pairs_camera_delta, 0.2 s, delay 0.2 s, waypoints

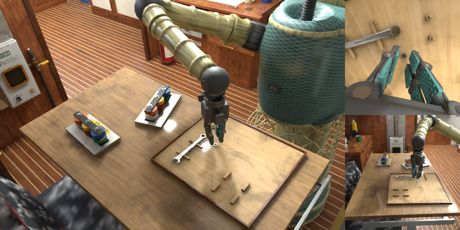R 148 72 1049, 9 75 65, 97 -21 12, 22. Camera 1653, -9 -76 -64

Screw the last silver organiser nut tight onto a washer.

position x=+4 y=+5 z=+2 rotation rx=-0.2 ry=-1.4 rz=-1.1
